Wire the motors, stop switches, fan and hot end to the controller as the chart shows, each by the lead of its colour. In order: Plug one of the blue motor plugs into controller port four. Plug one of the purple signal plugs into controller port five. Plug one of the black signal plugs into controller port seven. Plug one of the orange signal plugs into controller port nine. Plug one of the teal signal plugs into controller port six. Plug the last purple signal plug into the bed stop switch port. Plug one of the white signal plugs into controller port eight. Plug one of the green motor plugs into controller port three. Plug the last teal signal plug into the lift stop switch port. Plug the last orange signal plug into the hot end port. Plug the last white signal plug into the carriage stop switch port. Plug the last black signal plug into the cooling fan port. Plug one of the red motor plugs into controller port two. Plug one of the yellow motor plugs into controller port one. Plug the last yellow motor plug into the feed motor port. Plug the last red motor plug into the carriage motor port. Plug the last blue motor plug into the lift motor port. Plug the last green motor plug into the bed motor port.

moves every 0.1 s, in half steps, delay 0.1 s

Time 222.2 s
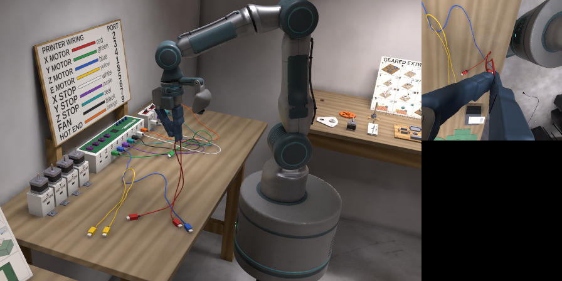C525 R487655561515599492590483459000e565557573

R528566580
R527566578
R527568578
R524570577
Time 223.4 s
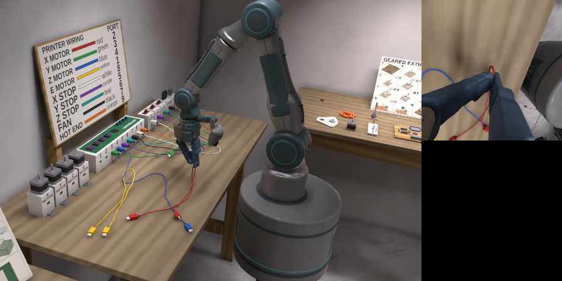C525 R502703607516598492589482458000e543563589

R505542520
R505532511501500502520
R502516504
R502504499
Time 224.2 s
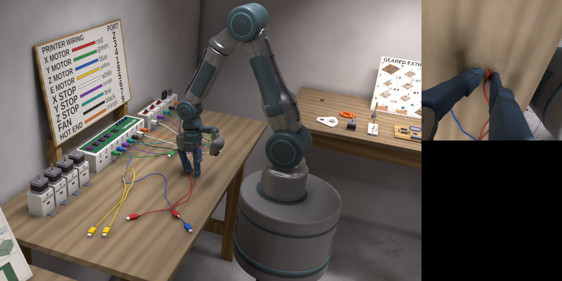C525 R503714612515599493589483458020e535567595

R501452497
R499440494500500500503
R494430477
R485426454500500500505
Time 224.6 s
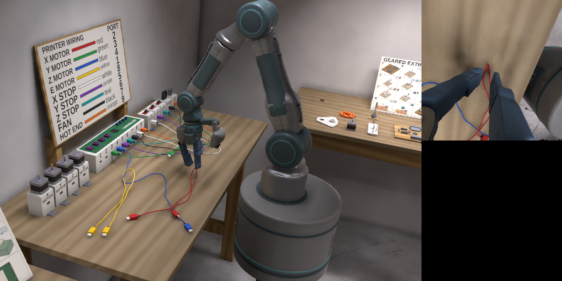C525 R503705612515599493589484458020e542563591

R474436429
R463454411
R456474404
R450490402497500499503
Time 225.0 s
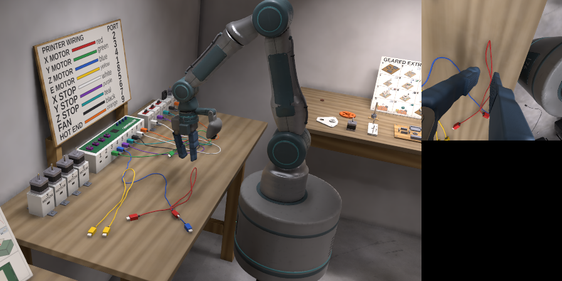C525 R497691598515599494589484458025e551559582

R448498401
R447500399498500501500
R449500398
R452500405
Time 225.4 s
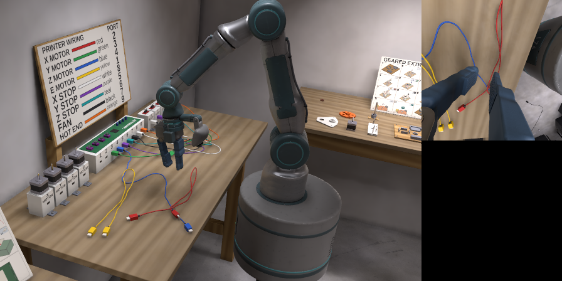C525 R486690577516599494589483458028e545561576

R471498441
R491500480
hold
hold
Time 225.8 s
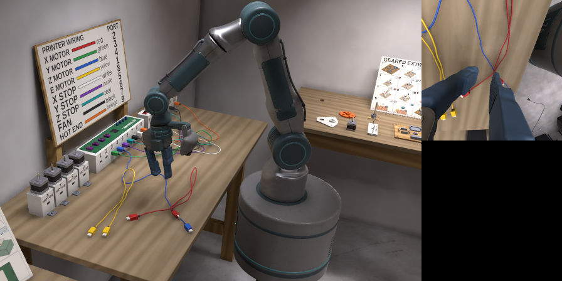C525 R479690564516599494589483459028e540562572

hold
hold
hold
R501498502
hold
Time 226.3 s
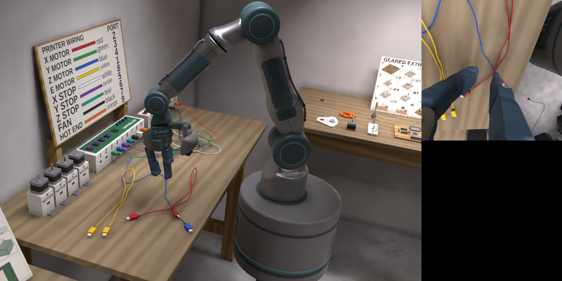C525 R479690564515599493589483459028e540562572

R503498501
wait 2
R479498459500500500503
R458498418
R448498403
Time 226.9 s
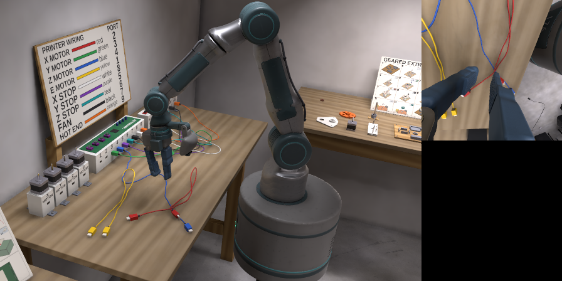C525 R477690561515599493589483458029e538563571

R451496408
R460496422
R469496437
R484496465
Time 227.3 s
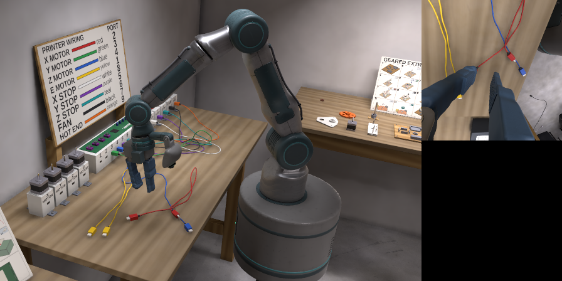C525 R467690542516599494589483458031e530567563

R496498491
hold
hold
hold
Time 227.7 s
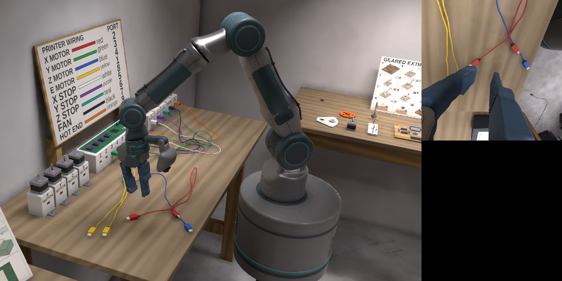C525 R464690537516599494589483458031e528569561

hold
R497504503498514501500
R492512506498526501500
R488518508500532500500
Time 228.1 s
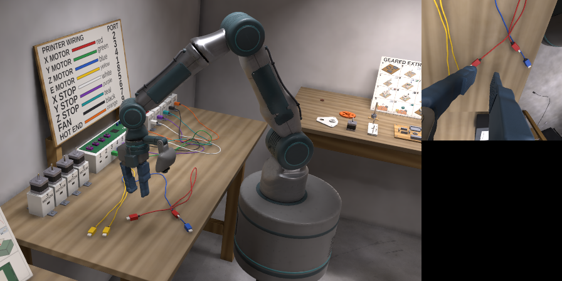C525 R464691537515599492586483452031e528569561

R489518509500532500500
R488518508498532501500
R489516508498532501500
R489516509500532500500
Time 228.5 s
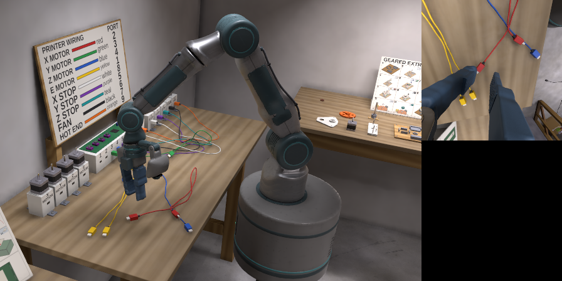C525 R460696539512599488572483433031e524570562

R490516510500532500500
R489518509499530501500
R491516508499528502500
R495508504502518501500
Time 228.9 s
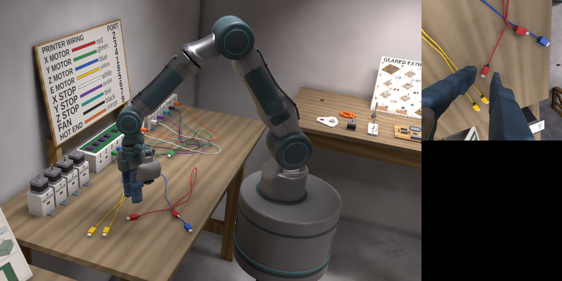C525 R458700541509598486555483418031e522572563

hold
hold
hold
hold
hold
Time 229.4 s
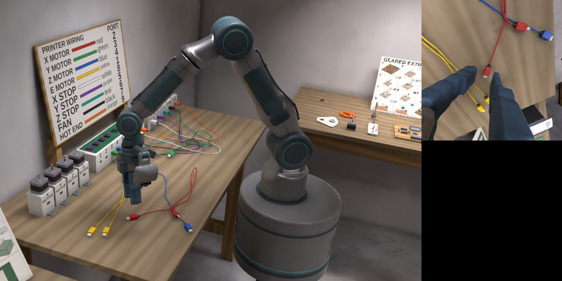C525 R457701541509599486550484415031e521572563

hold
R503496502
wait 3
R507518497499504502495
R511538493497508501493
R512546491498508499500
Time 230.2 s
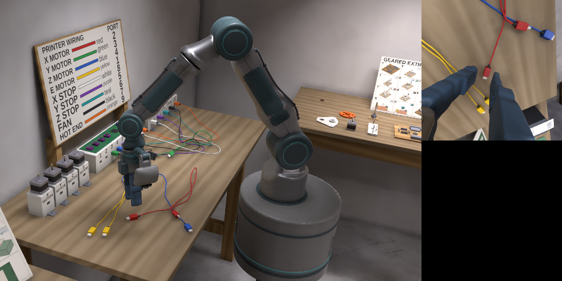C525 R458704540508599485549483414024e521573563

R510542494500506500500
R506534497
R503526499
R502522501
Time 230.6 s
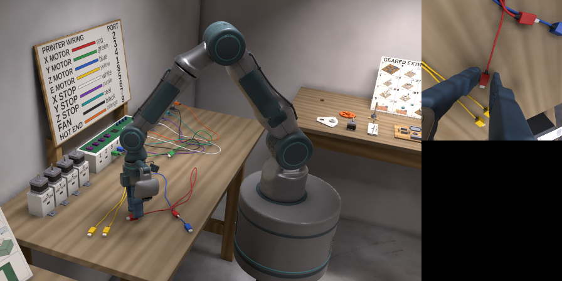C525 R459713539508599485545483412024e516576562

R503518504500500500489
R502508505
R499500506
hold
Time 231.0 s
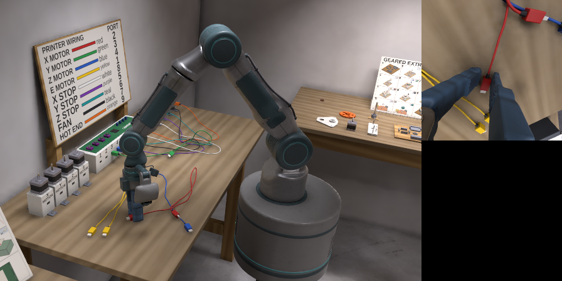C525 R459716539508599485545483412016e513578561

hold
R501500503500500500492
R501500503500500500492
R502500501499500502492
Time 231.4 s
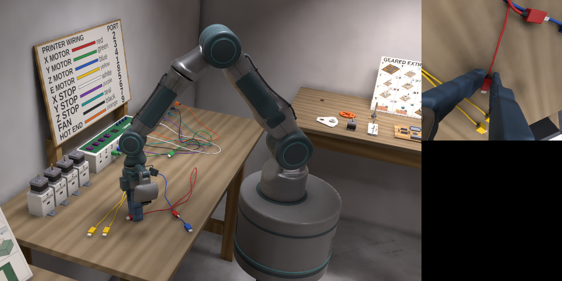C525 R459716540508598485545483412015e513578562

hold
R502500501
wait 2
R500476504500502500500
R499452511500504500500
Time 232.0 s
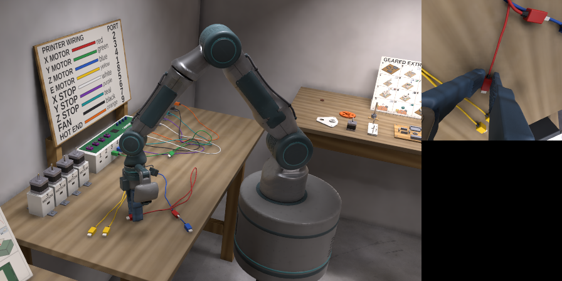C525 R459716540508598484545483413014e513578562

R497430519500506500500
R493422528500510500500
R482436556500520500500
R472460582498528499500
